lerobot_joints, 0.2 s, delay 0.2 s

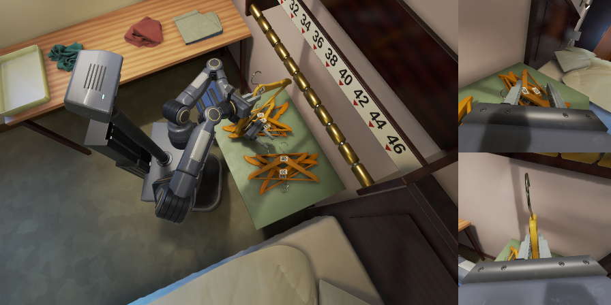R joints -11 23 56 97 95 -39 49, 447 148 1233, 74 59 -32, 67 -70 24, 14. L joints 57 77 79 125 28 -35 69, 536 75 930, 78 -57 -27, -56 -82 11, 50. Torso joints 452. Base. Camera 391 -331 1966, -5 32 -95, 100 3 -4
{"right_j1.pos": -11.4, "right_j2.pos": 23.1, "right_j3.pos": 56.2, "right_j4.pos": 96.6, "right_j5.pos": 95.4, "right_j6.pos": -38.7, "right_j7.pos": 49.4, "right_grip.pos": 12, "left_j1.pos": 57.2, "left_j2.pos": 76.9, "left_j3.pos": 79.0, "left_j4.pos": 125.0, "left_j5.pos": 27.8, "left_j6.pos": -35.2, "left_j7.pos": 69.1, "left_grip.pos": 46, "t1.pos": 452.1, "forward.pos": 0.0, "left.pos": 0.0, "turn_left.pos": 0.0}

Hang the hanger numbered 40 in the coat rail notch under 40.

{"right_j1.pos": -25.7, "right_j2.pos": 28.1, "right_j3.pos": 54.2, "right_j4.pos": 76.6, "right_j5.pos": 101.9, "right_j6.pos": -61.2, "right_j7.pos": 50.7, "right_grip.pos": 0, "left_j1.pos": 41.7, "left_j2.pos": 68.4, "left_j3.pos": 70.6, "left_j4.pos": 113.5, "left_j5.pos": 43.6, "left_j6.pos": -41.3, "left_j7.pos": 66.4, "left_grip.pos": 46, "t1.pos": 452.1, "forward.pos": 0.0, "left.pos": -0.1, "turn_left.pos": 0.0}
